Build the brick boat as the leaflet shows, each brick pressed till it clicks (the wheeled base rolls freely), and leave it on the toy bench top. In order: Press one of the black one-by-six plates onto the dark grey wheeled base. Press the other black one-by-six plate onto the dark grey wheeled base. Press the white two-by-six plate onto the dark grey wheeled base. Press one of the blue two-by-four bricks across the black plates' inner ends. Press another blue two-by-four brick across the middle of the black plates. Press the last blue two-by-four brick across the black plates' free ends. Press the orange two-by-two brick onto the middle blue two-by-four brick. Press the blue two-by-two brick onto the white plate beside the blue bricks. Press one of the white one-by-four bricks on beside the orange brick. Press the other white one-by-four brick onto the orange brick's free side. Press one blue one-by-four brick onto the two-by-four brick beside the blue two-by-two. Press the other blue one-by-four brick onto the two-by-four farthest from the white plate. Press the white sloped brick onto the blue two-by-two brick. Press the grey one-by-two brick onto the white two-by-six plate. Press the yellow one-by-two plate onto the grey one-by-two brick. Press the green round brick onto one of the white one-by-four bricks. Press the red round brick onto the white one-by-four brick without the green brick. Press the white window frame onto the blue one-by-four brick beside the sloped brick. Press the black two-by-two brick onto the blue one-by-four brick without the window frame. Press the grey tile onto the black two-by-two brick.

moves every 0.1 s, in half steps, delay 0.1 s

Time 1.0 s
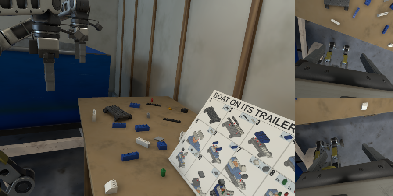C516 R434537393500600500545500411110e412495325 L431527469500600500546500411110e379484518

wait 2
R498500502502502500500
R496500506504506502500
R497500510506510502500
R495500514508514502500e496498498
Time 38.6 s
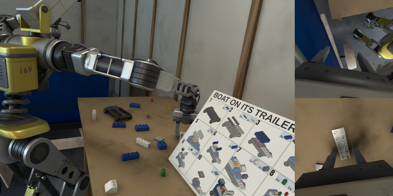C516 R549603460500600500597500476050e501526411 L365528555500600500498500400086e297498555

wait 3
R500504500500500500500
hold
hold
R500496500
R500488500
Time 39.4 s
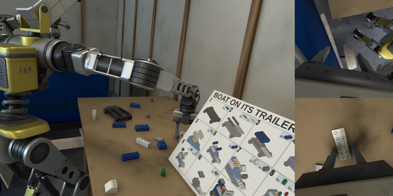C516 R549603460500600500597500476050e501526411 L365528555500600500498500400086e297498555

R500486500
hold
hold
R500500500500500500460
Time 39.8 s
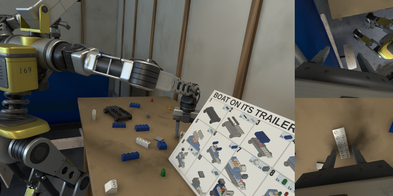C516 R549601460500600500597500476050e501526410 L365528555500600500498500400086e297498555

R500500500500500500460
R500500500500500500462
hold
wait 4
R489482511500496500500
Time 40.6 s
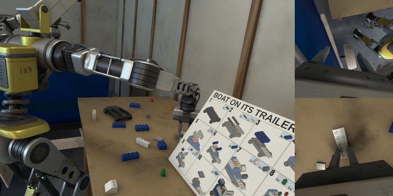C516 R549601460500600500597500476025e501526410 L365528555500600500498500400086e297498555

R471464522500492500500
R444456537500486500500
R419458555500478500500
R408462565498474500500
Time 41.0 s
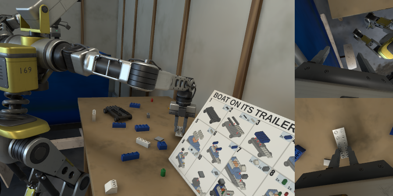C516 R542595465500600500598500483025e499527408 L365528555500600500498500400086e297498555

R404468568498474502500
R402472570500472502500
R402474570500472502500
R402478570500472502500
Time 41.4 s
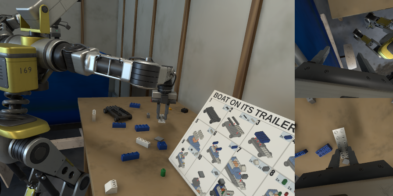C516 R521587480501600499600499503025e501525411 L365528555500600500498500400086e297498555

R402480570500472502500
R400482570502474500500
R400486570502474500500e523466587 Le500500500
R400490572500472502500
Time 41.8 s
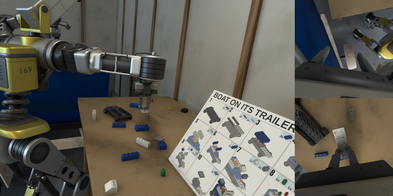C516 R500582496501600500597499524025e507521425 L365528555500600500498500400086e297498555

R402490572500472502500
R400498570500472502500
R402504570502472500500
R411516563500476502500e484484611
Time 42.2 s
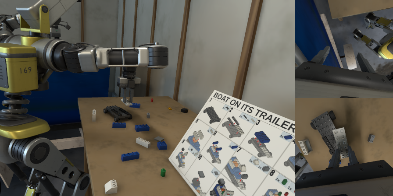C516 R478581512501600500590500544025e510513449 L365528555500600500498500400086e297498555

R425526554500480502500e478492599
R452528535502486500500
R475526519502494500500
R492520508
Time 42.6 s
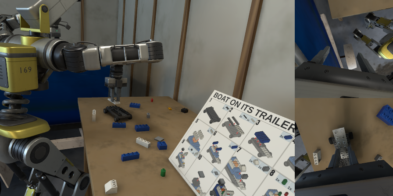C516 R461586523501600499582500557025e506511470 L365528555500600500498500400086e297498555

R498514502500498502500
hold
R502502500500500500500
hold
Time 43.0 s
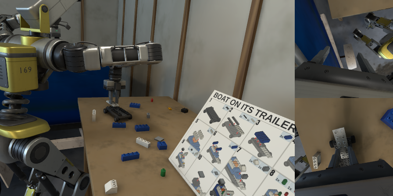C516 R460589524500600500581500559025e506513472 L365528555500600500498500400086e297498555

hold
R500500500
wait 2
R502502496
R504502494
R504504496
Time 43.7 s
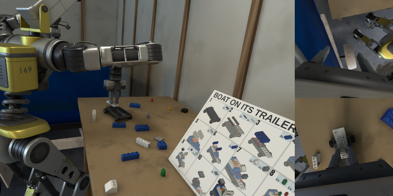C516 R461589524500600500581500558025e506513472 L365528555500600500498500400086e297498555

R502506498
R500510500500500498500
R498510500
R496506498
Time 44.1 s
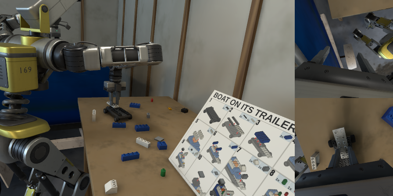C516 R461591524501600500581500559025e506514472 L365528555500600500498500400086e297498555

R496504496
hold
R500502500
hold
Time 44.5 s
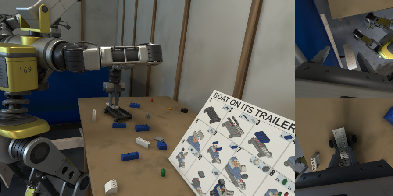C516 R460592523501600500581500558025e506514472 L365528555500600500498500400086e297498555

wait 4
R500504500
R500508500500498500500
R500514498
R500520498
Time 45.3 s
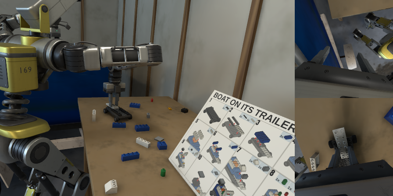C516 R460592523501600500581499559025e506515472 L365528555500600500498500400086e297498555

R502526496
R502528494
R502524494
hold
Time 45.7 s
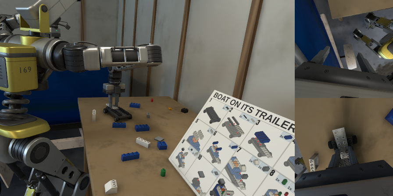C516 R460593523501600501581499559025e506516472 L365528554500600500498500400086e297498555

hold
hold
R502512496
R500502498498500500513
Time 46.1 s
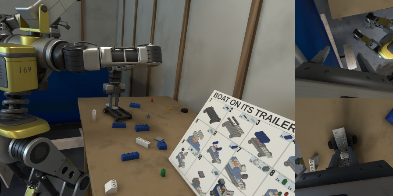C516 R460593523501600501581499559025e506516472 L365528554500600500498500400086e297498555

R498498500
hold
hold
hold
hold
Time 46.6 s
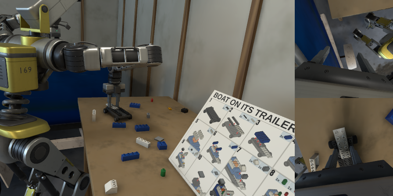C516 R460593523501600500581499559038e506516473 L365528555500600500498500400086e297498555

R516482493
R535466482498498498516
R566468466496494496500e516484435
R598480454494490496500e519492411
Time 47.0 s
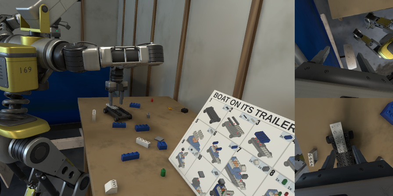C516 R465589521502600499580499560054e507514468 L365528555500600500498500400086e297498555

R613490445494488496500e516506399
R615494441494488494500e508512403
R615498441494490492500e501516414
R617500443494490492500e496518422
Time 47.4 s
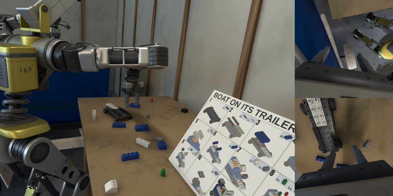C516 R490586508505600495574500567054e510514447 L365528555500600500498500400086e297498555

R619500443494488492500e492516432
R617500443494488494500
R617502443494488494500
R617504443494488492500
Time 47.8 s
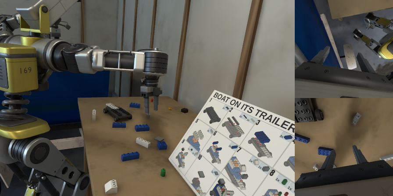C516 R519586494510599491568500574054e508519428 L365528555500600500498500400086e297498555

R617504445493488490500
R617504445493488490500
R619506445494488492500
R619506445496490492500
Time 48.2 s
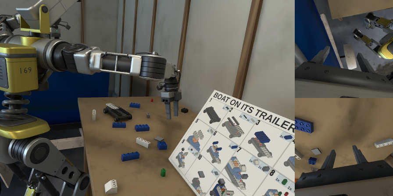C516 R544588481516598487561500579054e507521423 L365528555500600500498500400086e297498555

R617506447496490492500
R617506447495488490500
R617508449495488490500e508492532
R615510449495488490500e511492545
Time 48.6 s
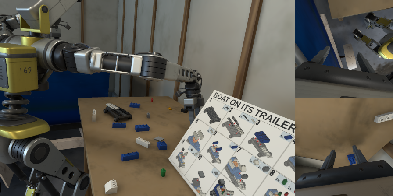C516 R567589469521597485555500583054e507522424 L365528555500600500498500400086e297498555

R606508456498488492500e511496553
R590508463498490492500e511504559
R563506476498494492500
R539506488
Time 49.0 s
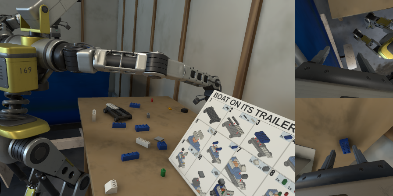C516 R589591459527595484549500587054e510521438 L365528555500600500498500400086e297498555

R522504497500498498500
R512504499
R506502502500498498500
hold
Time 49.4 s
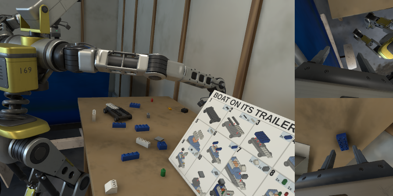C516 R592592458528595485548500588054e510523442 L365528555500600500498500400086e297498555

hold
hold
hold
R498514498500502500500
R498528498
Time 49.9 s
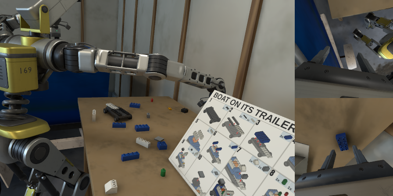C516 R592592458529595485548500588054e510523442 L365528555500600500498500400086e297498555

R500534500500502500500
R500534502
R500526502
R500514500
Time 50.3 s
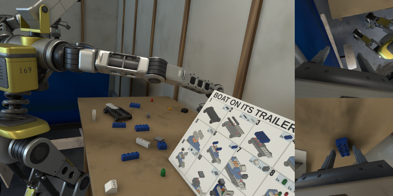C516 R592600458528595484549500587054e510527445 L365528555500600500498500400086e297498555

R500506500
hold
hold
R500498500500500500460
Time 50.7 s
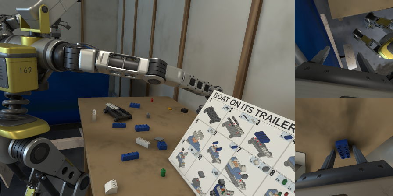C516 R592601458528595484549500587054e510528445 L365528555500600500498500400086e297498555

R500498500500500500460
R500500500500500500467
hold
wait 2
R490478505500504500500
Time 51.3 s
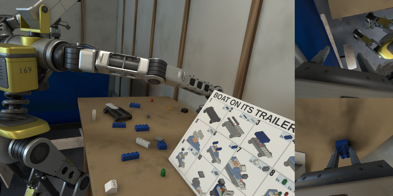C516 R592601458528595484549500587030e510528445 L365528555500600500498500400086e297498555

R475458509500512502500
R451454517500524502500
R429462528500534500500
R412468537500540500500
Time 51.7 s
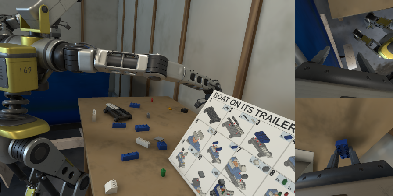C516 R584593461526595481560500580030e510521435 L365528555500600500498500400086e297498555

R396472542500548502500
R388478544498552502500
R386484545498552502500
R384488547500552502500
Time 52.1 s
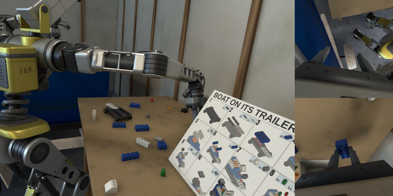C516 R561587471518595473584500554030e508520429 L365528555500600500498500400086e297498555

R385492549500554502500
R385494549500554502500
R383496551500554502500e503488526
R383498551498554504500
